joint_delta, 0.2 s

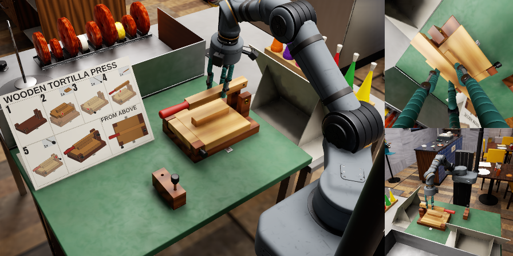R joints 48 -46 48 66 -18 68 -111, 668 -132 173, 13 0 -99, -99 0 -13, 44. Torso joints 789. Base. Camera -218 619 993, 61 -45 -65, -58 -82 2

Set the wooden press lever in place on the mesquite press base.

R497502512496503491499491
